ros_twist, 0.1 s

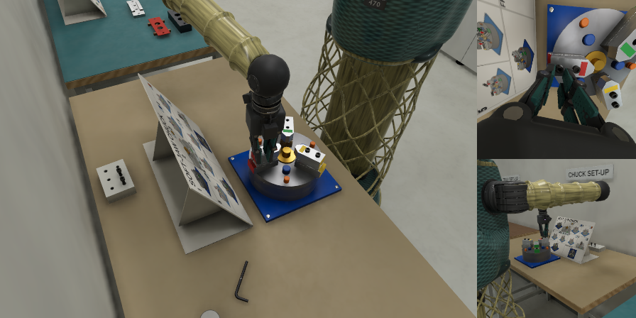R 680 -44 170, 0 1 -100, -75 66 0, 17. Base. Camera 1197 246 832, -53 -37 -76, -58 81 1

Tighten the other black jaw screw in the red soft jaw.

twist: {linear: {x: -0.001, y: 0.002, z: -0.005}, angular: {x: 0.00, y: 0.02, z: 0.01}}
gripper: {position: 0.017}
cmd_vel: {linear: {x: 0.000, y: 0.000}, angular: {z: 0.00}}
